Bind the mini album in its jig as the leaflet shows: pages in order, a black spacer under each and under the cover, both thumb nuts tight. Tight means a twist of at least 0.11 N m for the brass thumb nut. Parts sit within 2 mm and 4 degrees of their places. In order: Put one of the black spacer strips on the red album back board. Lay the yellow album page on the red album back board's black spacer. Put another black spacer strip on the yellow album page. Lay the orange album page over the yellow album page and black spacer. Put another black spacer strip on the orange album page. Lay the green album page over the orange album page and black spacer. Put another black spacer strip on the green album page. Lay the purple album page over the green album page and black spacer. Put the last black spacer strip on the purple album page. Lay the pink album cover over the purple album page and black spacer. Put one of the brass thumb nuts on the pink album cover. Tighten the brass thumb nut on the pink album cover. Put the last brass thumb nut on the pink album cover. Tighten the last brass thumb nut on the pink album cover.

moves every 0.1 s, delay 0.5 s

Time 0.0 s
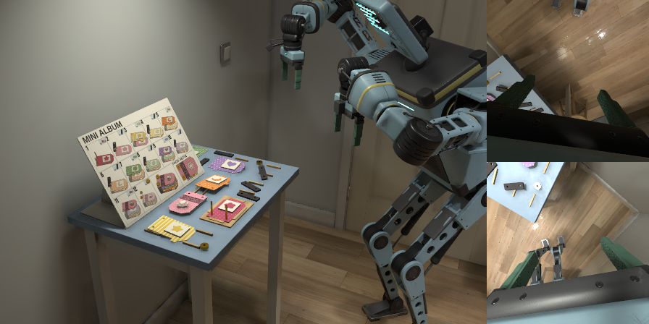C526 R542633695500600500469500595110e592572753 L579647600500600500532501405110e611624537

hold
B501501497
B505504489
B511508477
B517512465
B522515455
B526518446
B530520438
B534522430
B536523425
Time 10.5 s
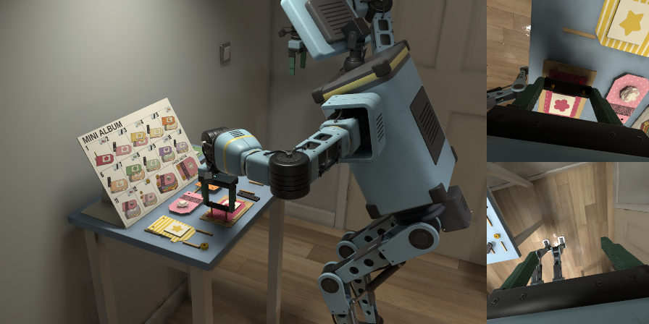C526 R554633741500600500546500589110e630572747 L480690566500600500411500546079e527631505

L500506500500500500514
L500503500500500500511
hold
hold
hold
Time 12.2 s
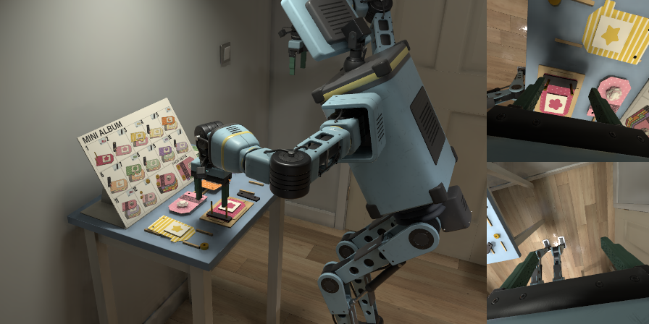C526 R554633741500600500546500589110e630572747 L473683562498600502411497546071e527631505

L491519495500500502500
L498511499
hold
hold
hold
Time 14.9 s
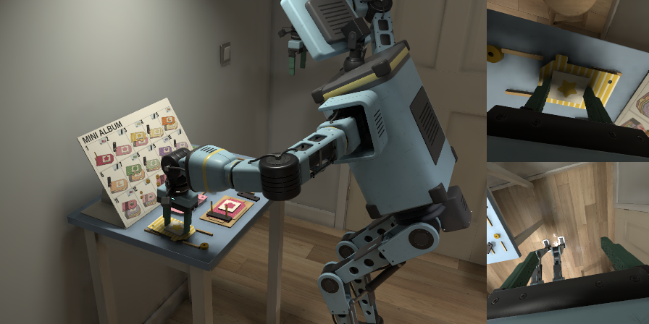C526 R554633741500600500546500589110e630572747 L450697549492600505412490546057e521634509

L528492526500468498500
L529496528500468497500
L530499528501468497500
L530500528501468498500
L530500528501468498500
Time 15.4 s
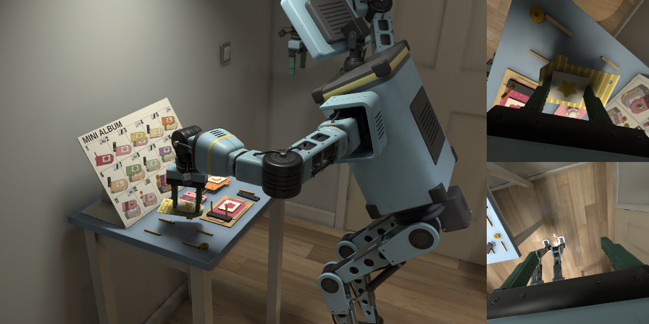C526 R554633741500600500546500589110e630572747 L459683557492600501401492508057e522632508

L529500528501468498500
L529501528501468498500e491500507
L529502528502470499500
L527502526502473499500
L522505520501482499500
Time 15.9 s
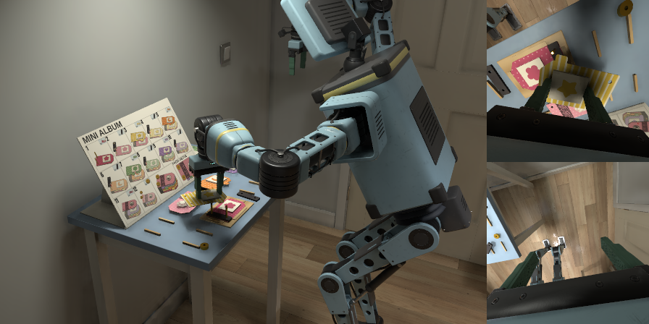C526 R554633741500600500546500589110e630572746 L474682571496600499413496451057e521633509

L514505513501492499500
L507504507
L502501503500499500500
hold
L500500500
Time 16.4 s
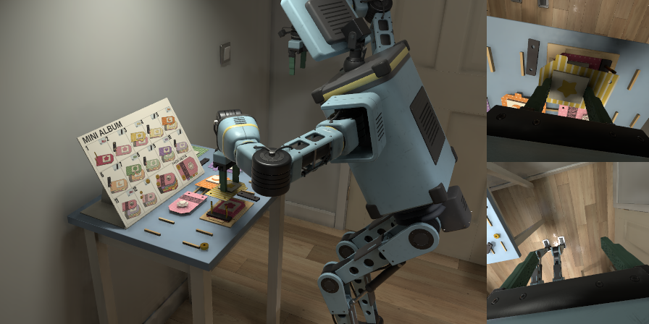C526 R554633741500600500546500589110e630572746 L489683586499600500450500414057e516634513

hold
hold
L498500495
L495500491
L493500488501499499500
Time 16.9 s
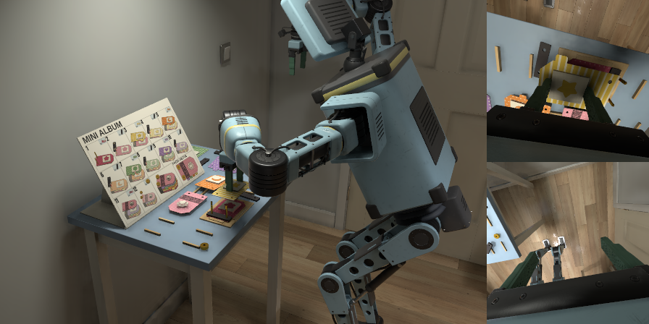C526 R554633741500600500546500589110e630572746 L492684588499600500454500411057e514635515

L493500487
L493500488
L495501490
L497502494
L498504497
L499507499
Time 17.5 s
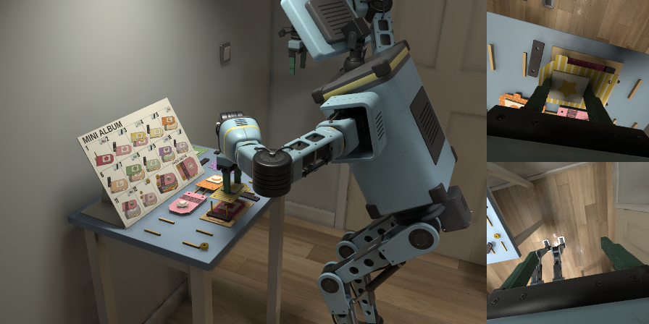C526 R554633741500600500546500589110e630572747 L490684584500600501454501411057e517634513

L500508500
L500508500
L500507500
hold
L501501500500500499500
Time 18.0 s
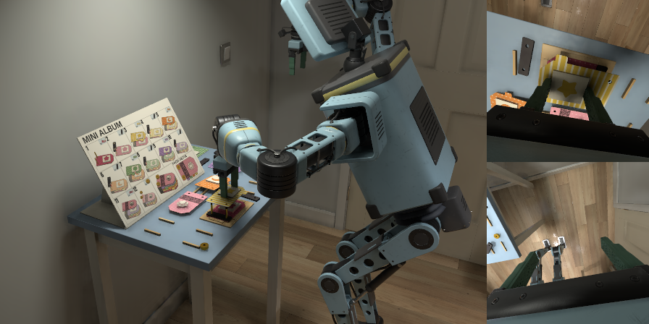C526 R554633741500600500546500589110e630572747 L488685581500600501454501411057e519633510

hold
L500500500
L500501500
L500504500
L500508500
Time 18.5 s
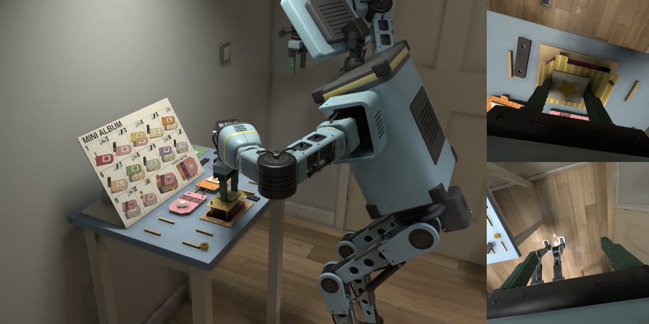C526 R554633741500600500546500589110e630572746 L488689581500600501454501411057e519634510

L500511500
L500512500
L500511500
L500509500
L500506500
L500504500500500500514
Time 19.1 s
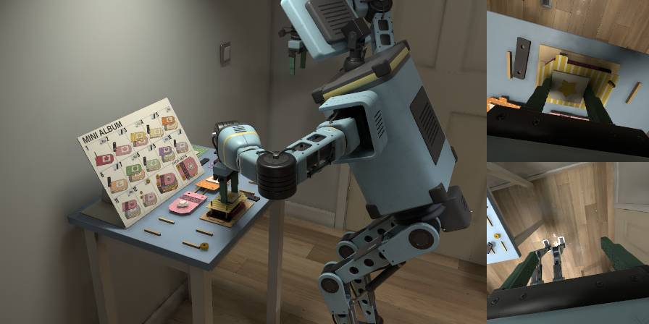C526 R554633741500600500546500589110e630572746 L488690581501600501454501411057e519635510

L500502500500500500511
L500501500
hold
hold
hold
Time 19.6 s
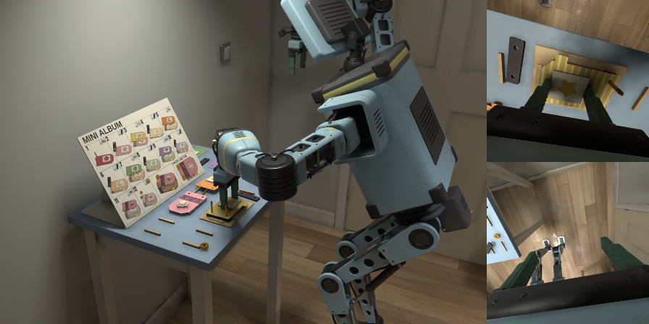C526 R554633741500600500546500589110e630572746 L488696581501600501454501411057e519636510

L500491500
L501481502500502500505
L504473509499510500500
L508472517498520500504
L511479522498528501500e483498516
L512488524498533501503e481498520
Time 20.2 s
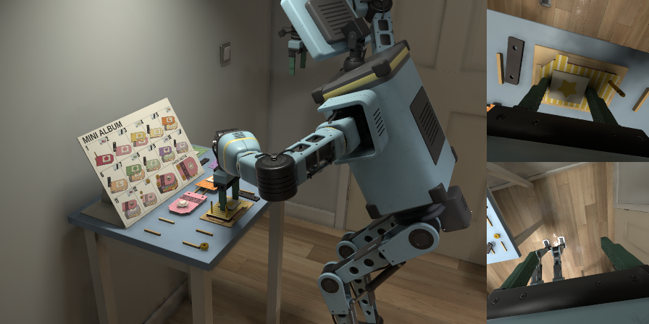C526 R554633741500600500546500589110e630572746 L488696581501600501454501411068e519636510

L513493525497534501500
L513496527498534501504
L514498527498534501500
L513499527498534502503
L513499527498535502500
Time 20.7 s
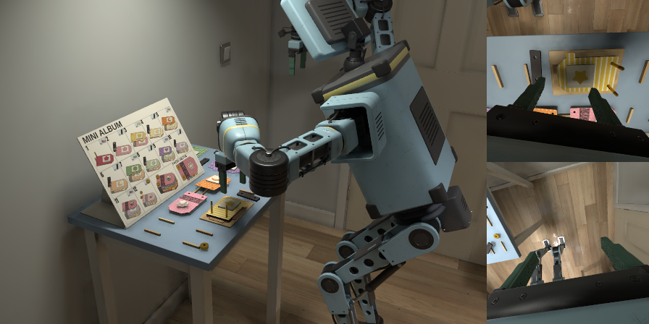C526 R554633741500600500546500589110e630572746 L491684588500600498428499430080e515635515

L513499527499534502504
L513500528499534502500
L513500528500534503500e487500526
L513500528500534503500
L513500528501534503500
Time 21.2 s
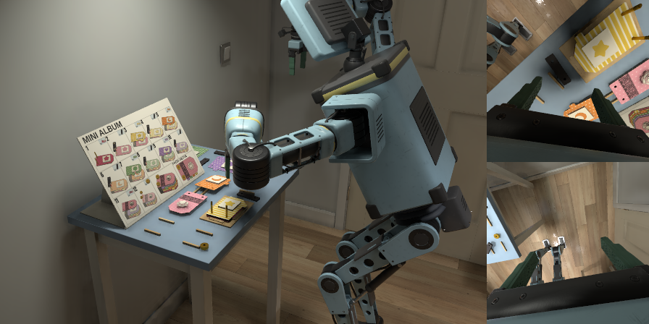C526 R554633741500600500546500589110e630572746 L498682602494600495401494487087e504637527

L514502528501535502500
L513502528501534502504
L514503528501534502500
L514505528502534503500e494501521
L514508528502533502497
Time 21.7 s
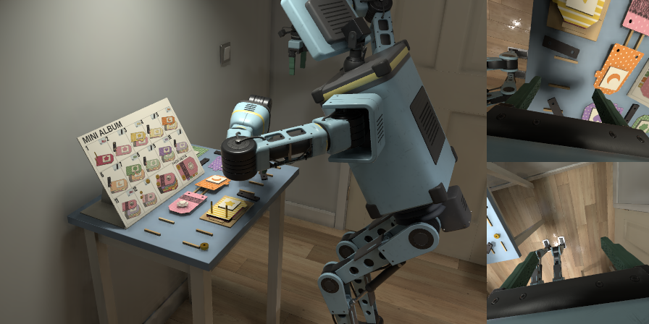C526 R554633741500600500546500589110e630571746 L505682617487599500414489549091e496638542

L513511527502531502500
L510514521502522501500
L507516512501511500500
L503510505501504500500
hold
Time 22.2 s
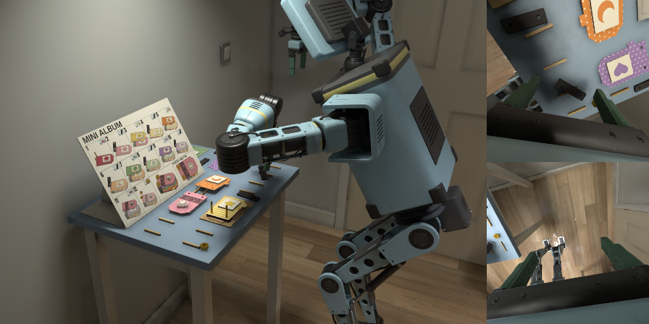C526 R554633741500600500546500589110e630572746 L513684633486598510460485591094e492640555

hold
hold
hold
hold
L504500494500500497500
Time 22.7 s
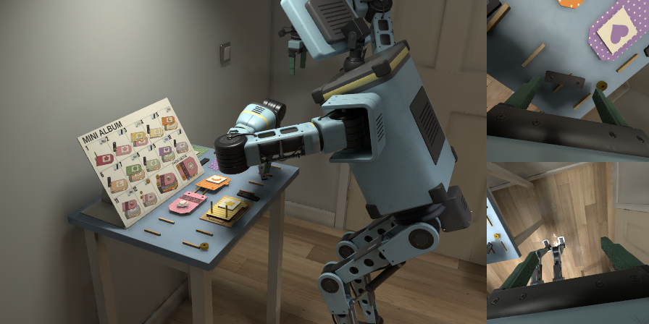C526 R554633741500600500546500589110e630572746 L516690640488598516487482598092e491644562

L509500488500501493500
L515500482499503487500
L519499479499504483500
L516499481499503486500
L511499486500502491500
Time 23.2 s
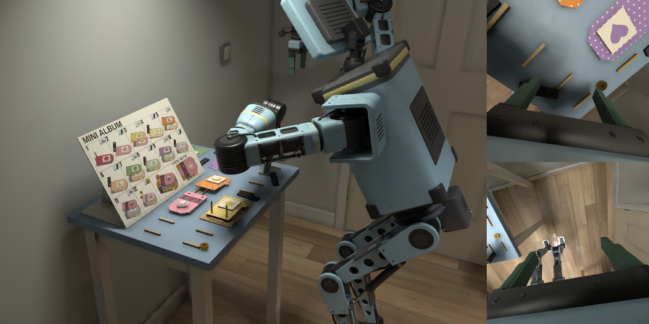C526 R554633741500600500546500589110e630572747 L517690640488598516487482598092e492644562

L506499493500501495500
hold
hold
hold
L500507500499501500500
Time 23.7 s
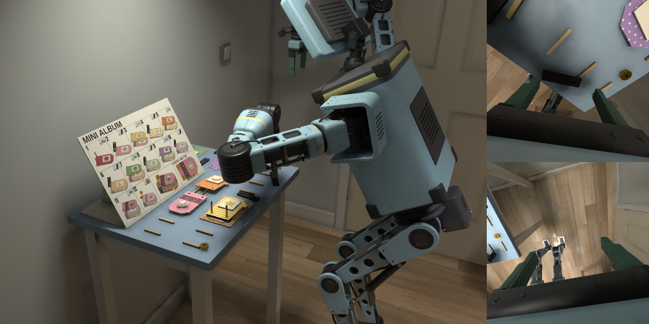C526 R554633741500600500546500589110e630572747 L524690631511598515488486598092e494645551

L500514500498502499500
L501518500498502498500
L501517500498501499500
L501514499
L500510500
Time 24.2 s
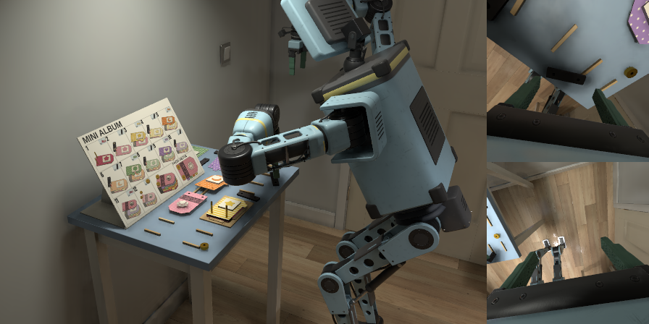C526 R554633741500600500546500589110e630572747 L525690630514598515488487598092e495645548

L500506500
L500502500
hold
L500500500500500500477
hold
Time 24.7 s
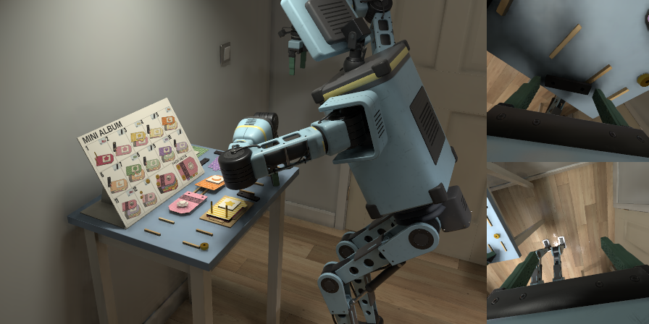C526 R554633741500600500546500589110e630572747 L526698630516598512491490599092e495649549

hold
hold
hold
hold
L500491500
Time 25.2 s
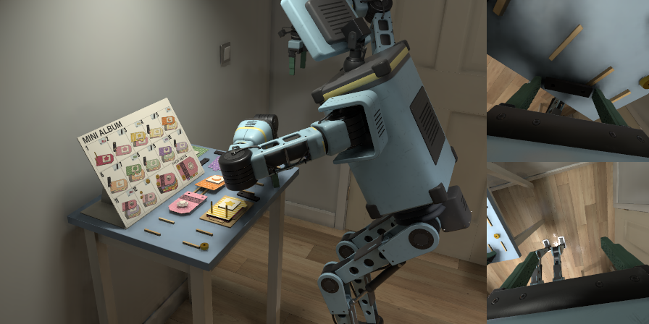C526 R554633741500600500546500589110e630572747 L526699630516598512490490599082e496650549

L498481498500499500500
L493471491499495499500e499480489
L486465482499489499500
L476470468498482499500
L468480456498477499500
L463490450498475498500
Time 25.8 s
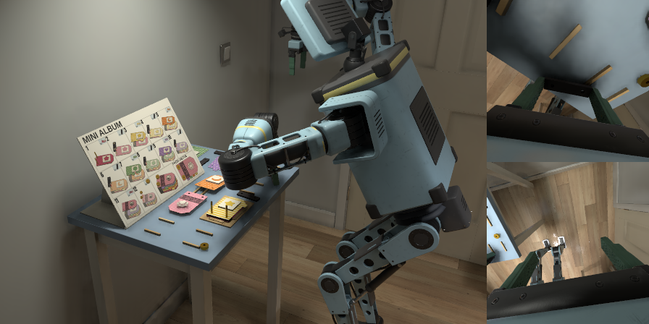C526 R554633741500600500546500589110e630572747 L526696630516598512490490599079e496649549

L463497450498475498500
L462500449497475498500
L462500449497475498500
L462501448498475498500
L463501450498476499500
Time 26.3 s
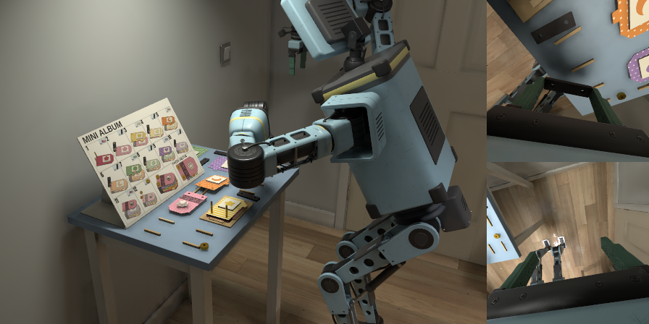C526 R554633741500600500546500589110e630572747 L514682614514598514462492592079e501639533

L466502453498478499500
L470503458499482499500
L478505470499489499500
L486506481
L493504491500499500500
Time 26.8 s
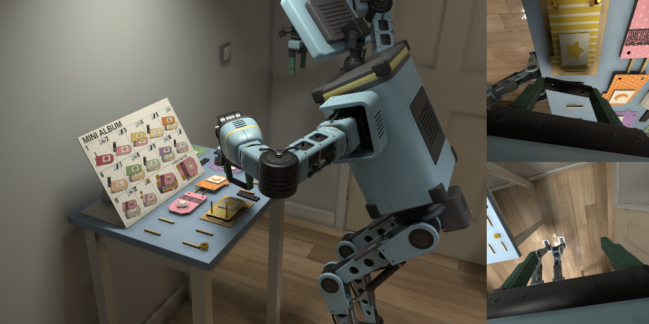C526 R554633741500600500546500589110e630572747 L494682586511598517424497565079e520633509

hold
hold
hold
hold
hold
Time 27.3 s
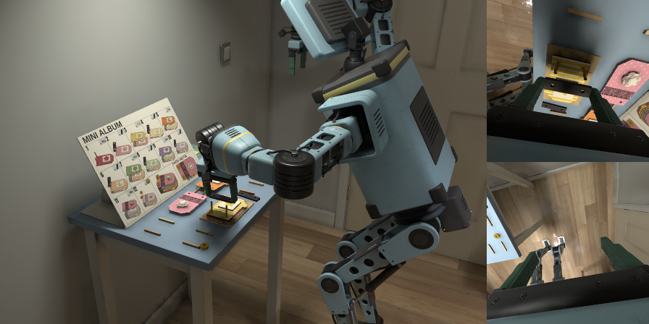C526 R554633741500600500546500589110e630572747 L482684569509598518412500547079e529630503

L500500501
hold
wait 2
L499500497
L497500493
L497501492
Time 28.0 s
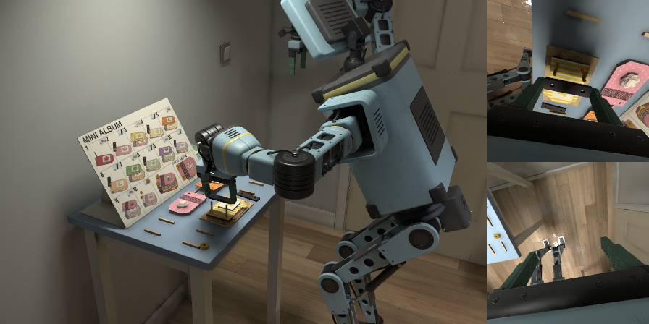C526 R554633741500600500546500589110e630572747 L482684569509598518411500546079e529630503

L497501494
L498502496
L499503498
L500506499
L500508500
L500509500
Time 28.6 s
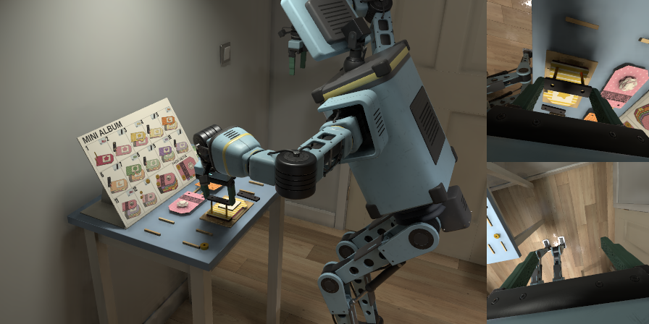C526 R554633741500600500546500589110e630572747 L481684567509598518411500546079e530630502

L500507500
L500504500
hold
hold
hold
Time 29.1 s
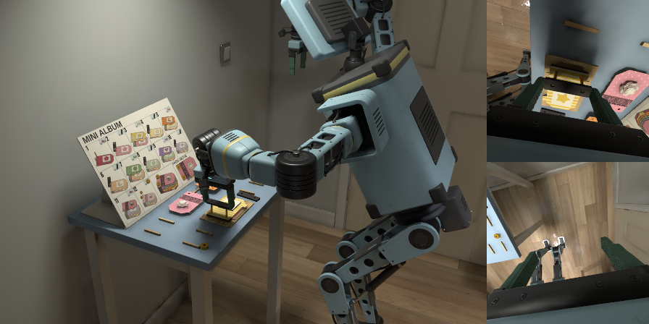C526 R554633741500600500546500589110e630572747 L480687566509598518411500546079e530630502

L500503500
L500507500
L500511500
L500512500
L501511500
L500509500
L500506500
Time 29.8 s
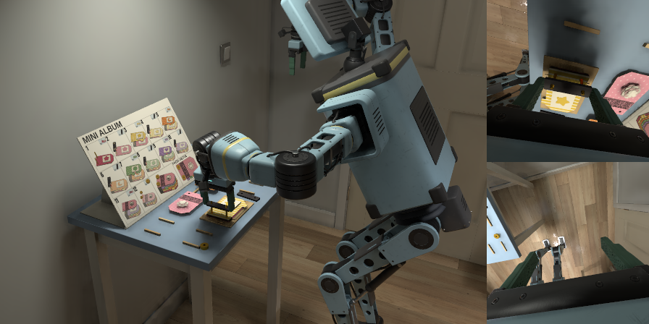C526 R554633741500600500546500589110e630572747 L480689566509598518411500546079e530630502

L500504500500500500514
L500502500500500500511
hold
hold
hold
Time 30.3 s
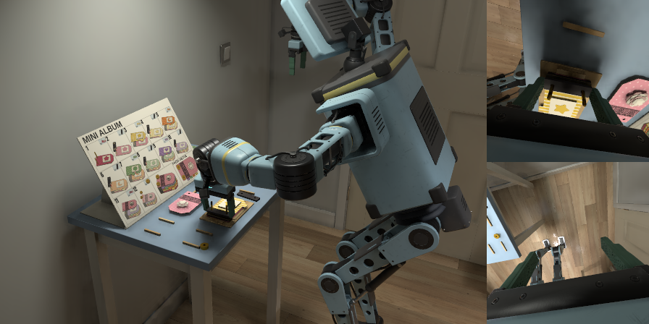C526 R554633741500600500546500589110e630572747 L480695566509598518411500546079e530631503

hold
L500491500
L500481501500500500497
L500467502499500500507
L499460506499500501492
L496468525497500502500
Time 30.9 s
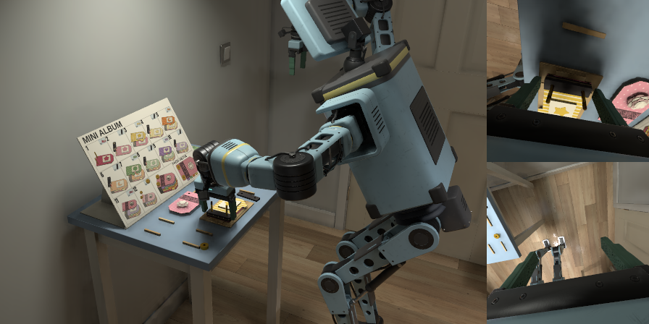C526 R554633741500600500546500589110e630572747 L480696566509598518411500546090e530631503

L494484545494501503491e462510527
L493494557492501504500e453509538
L492498559492501505493e452509547
L493500559492501505500e455509551
L493501558492501505500
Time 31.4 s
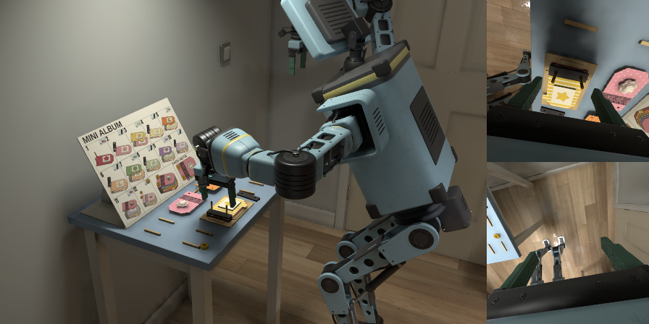C526 R554633741500600500546500589110e630572747 L480683567509598518411499546080e530630503

L493501558492501505500
L493503557492501505500
L494514546493501504500
L496525532495501504500
L498526516497501502500
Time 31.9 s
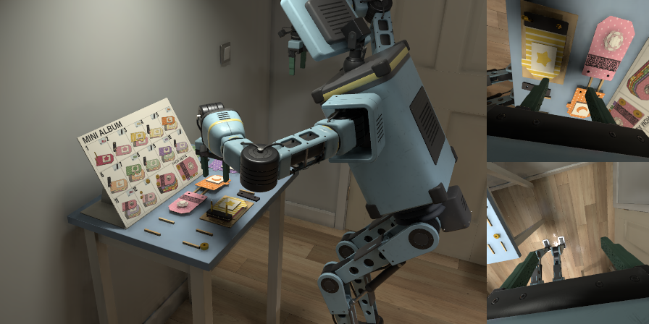C526 R554633741500600500546500589110e630572746 L477679595502600504412499548064e507635523

L499520506499500501500
L500511501
hold
hold
hold
